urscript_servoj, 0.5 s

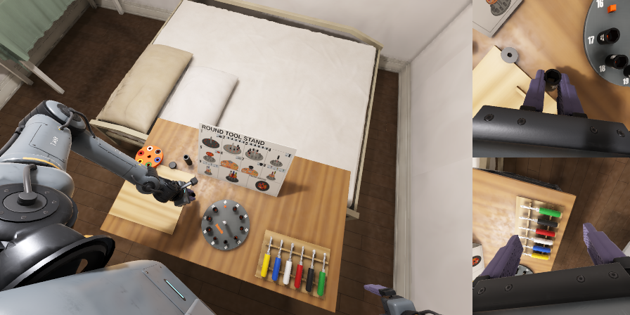R joints 78 82 -108 123 -65 -17 -8, 300 -400 319, 0 0 -100, -71 -71 0, 94. L joints 33 61 -112 102 1 -30 -113, 214 305 82, 22 -14 -97, -56 -83 -1, 23. Torso joints 747. Base. Camera 204 34 1014, 29 22 -93, 61 -79 0
servoj([1.3656, 1.4360, -1.8858, 2.1468, -1.1361, -0.2964, -0.1350]) # right
rq_move(0) # right
servoj([0.5763, 1.0730, -1.9590, 1.7723, 0.0220, -0.5287, -1.9746]) # left
rq_move(194) # left
set_torso([0.747])
set_base([0.000, 0.000, 0.0000])

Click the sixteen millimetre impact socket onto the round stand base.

servoj([0.6355, 0.9727, -2.0367, 1.5793, 0.1592, -0.0147, -2.4606]) # left
rq_move(254) # left
